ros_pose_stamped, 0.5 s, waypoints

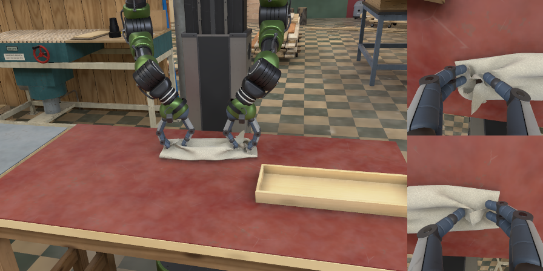R 265 -49 48, 1 -3 -100, 27 -96 3, 36, tips 0 -27 145, 12 26 146, -12 27 146. L 229 164 45, -1 3 -100, 12 -99 -3, 29, tips 0 23 145, 12 -23 146, -12 -23 146. Base. Camera 1288 367 559, -87 -27 -41, -28 96 -5
right_pose: {position: {x: 0.2650, y: -0.0492, z: 0.0475}, orientation: {x: 0.991, y: 0.134, z: 0.002, w: 0.016}}
right_gripper: {position: 0.0364}
right_thumb: {thumb_x: 0.0000, thumb_y: -0.0270, thumb_z: 0.1452}
right_index: {index_x: 0.0115, index_y: 0.0262, index_z: 0.1463}
right_middle: {middle_x: -0.0115, middle_y: 0.0269, middle_z: 0.1462}
left_pose: {position: {x: 0.2289, y: 0.1639, z: 0.0448}, orientation: {x: -0.998, y: -0.058, z: 0.002, w: 0.016}}
left_gripper: {position: 0.0293}
left_thumb: {thumb_x: 0.0000, thumb_y: 0.0233, thumb_z: 0.1452}
left_index: {index_x: 0.0115, index_y: -0.0233, index_z: 0.1463}
left_middle: {middle_x: -0.0115, middle_y: -0.0229, middle_z: 0.1463}
base: {forward: 0.0000, left: 0.0000, turn_left: 0.000}

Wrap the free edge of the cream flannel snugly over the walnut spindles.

right_pose: {position: {x: 0.2647, y: -0.0494, z: 0.0467}, orientation: {x: 0.991, y: 0.130, z: 0.002, w: 0.016}}
right_gripper: {position: 0.0222}
right_thumb: {thumb_x: 0.0000, thumb_y: -0.0194, thumb_z: 0.1451}
right_index: {index_x: 0.0115, index_y: 0.0188, index_z: 0.1463}
right_middle: {middle_x: -0.0115, middle_y: 0.0194, middle_z: 0.1461}
left_pose: {position: {x: 0.2282, y: 0.1634, z: 0.0459}, orientation: {x: -0.998, y: -0.058, z: 0.001, w: 0.016}}
left_gripper: {position: 0.0147}
left_thumb: {thumb_x: 0.0000, thumb_y: 0.0161, thumb_z: 0.1453}
left_index: {index_x: 0.0115, index_y: -0.0159, index_z: 0.1463}
left_middle: {middle_x: -0.0115, middle_y: -0.0153, middle_z: 0.1464}
base: {forward: 0.0001, left: 0.0000, turn_left: 0.000}
